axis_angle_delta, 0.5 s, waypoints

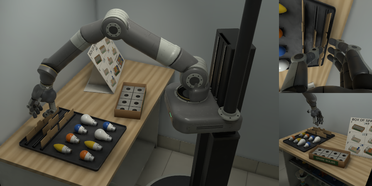R 758 -191 128, 26 -12 -96, 90 -33 29, 14, tips 0 -20 176, 30 18 178, 0 17 178, -30 17 178. Base. Camera 455 1196 1160, -11 -82 -56, -99 12 3

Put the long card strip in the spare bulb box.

position: 1.3 0.4 -1.9; rotation: 0.28 0.30 -0.91 9.1; gripper: 1.4; thumb: 0.0 0.1 -0.1; index: 0.0 0.0 0.0; middle: 0.0 0.0 0.0; ring: 0.0 0.0 0.0
base: 0.0 0.0 0.0
